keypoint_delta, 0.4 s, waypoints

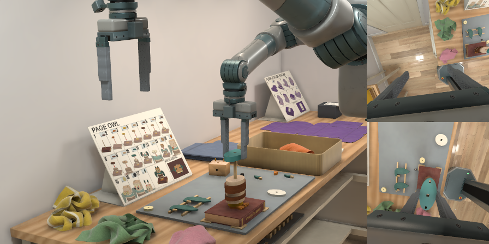R 148 467 1738, 0 100 0, 85 0 -52, 51. L -137 197 1329, 0 100 0, 55 0 83, 128. Base. Camera 680, -1 20 98, 100 3 0

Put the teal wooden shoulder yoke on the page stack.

R501511501508500494491500505 L500500500500500500500500500 B500500500
